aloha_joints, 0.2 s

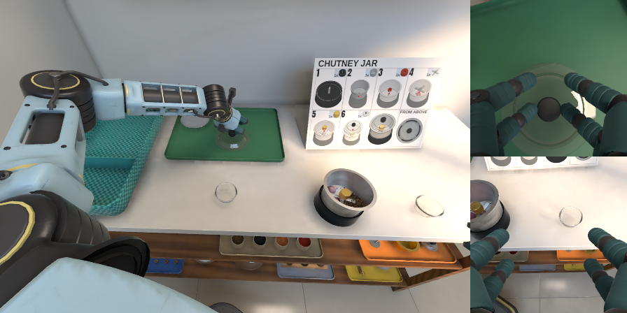R joints 91 97 -93 132 -97 39 -83, 479 -279 184, 67 38 -64, 50 -87 0, 78, tips 18 -47 131, 19 47 131, -19 47 131, -19 -47 131. L joints 95 63 -112 96 -122 49 -30, 605 359 62, 57 11 -81, 19 -98 0, 27, tips 19 23 129, 19 -20 129, -19 -20 129, -19 20 129. Torso joints 686. Base. Head 32 48. Camera 120 42 544, 56 36 -74, 54 -84 0
[1.651, 1.100, -1.951, 1.679, -2.124, 0.860, -0.528, 0.24, 0.019, 0.023, 0.129, 0.019, -0.020, 0.129, -0.019, -0.020, 0.129, -0.019, 0.020, 0.129, 1.592, 1.701, -1.621, 2.301, -1.693, 0.676, -1.442, 0.70, 0.018, -0.047, 0.131, 0.019, 0.047, 0.131, -0.019, 0.047, 0.131, -0.019, -0.047, 0.131, 0.686, 0.000, 0.000, 0.000, 0.566, 0.838]

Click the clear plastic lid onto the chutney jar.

[1.632, 1.098, -1.955, 1.677, -2.145, 0.840, -0.510, 0.34, 0.019, 0.027, 0.131, 0.019, -0.027, 0.131, -0.019, -0.027, 0.131, -0.019, 0.027, 0.131, 1.592, 1.702, -1.621, 2.301, -1.693, 0.676, -1.442, 0.70, 0.018, -0.048, 0.131, 0.019, 0.047, 0.131, -0.019, 0.047, 0.131, -0.019, -0.047, 0.131, 0.686, 0.000, 0.000, 0.000, 0.563, 0.836]
